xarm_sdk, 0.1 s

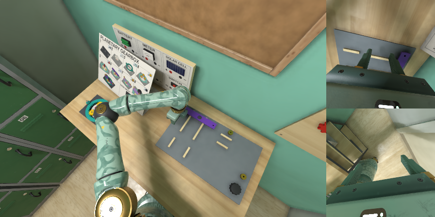R 505 -404 187, 0 0 -100, 0 -100 0, 110. L 447 468 81, -1 0 -100, 89 46 -1, 50. Camera 275 229 776, 18 41 -89, 88 -46 -4
right.set_servo_cartesian([505.0, -403.5, 186.9, 179.9, 0.0, 0.0])
right.set_gripper_position(850)
left.set_servo_cartesian([446.7, 468.2, 81.3, -179.4, -0.2, 117.2])
left.set_gripper_position(383)

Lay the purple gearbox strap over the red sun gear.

right.set_servo_cartesian([504.8, -403.7, 186.9, 179.9, 0.0, 0.0])
left.set_servo_cartesian([502.3, 451.4, 77.2, -180.0, 0.0, 117.2])
